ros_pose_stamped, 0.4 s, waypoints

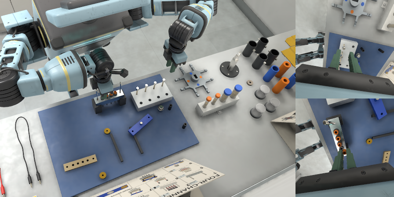R 397 -54 132, 1 -1 -100, 100 -9 2, 11. L 424 253 182, 0 0 -100, 100 -9 0, 24. Base. Camera 944 -278 1066, -41 34 -85, 50 86 11
right_pose: {position: {x: 0.3972, y: -0.0543, z: 0.1320}, orientation: {x: 0.740, y: 0.673, z: 0.003, w: 0.008}}
right_gripper: {position: 0.0112}
left_pose: {position: {x: 0.4243, y: 0.2530, z: 0.1818}, orientation: {x: -0.739, y: -0.674, z: 0.000, w: 0.002}}
left_gripper: {position: 0.0243}
base: {forward: 0.0000, left: 0.0000, turn_left: 0.000}

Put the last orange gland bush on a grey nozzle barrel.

right_pose: {position: {x: 0.3883, y: -0.0538, z: 0.1240}, orientation: {x: 0.742, y: 0.670, z: 0.003, w: -0.003}}
right_gripper: {position: 0.0090}
left_pose: {position: {x: 0.4251, y: 0.2534, z: 0.1812}, orientation: {x: -0.738, y: -0.675, z: -0.003, w: 0.001}}
base: {forward: 0.0002, left: -0.0002, turn_left: 0.000}
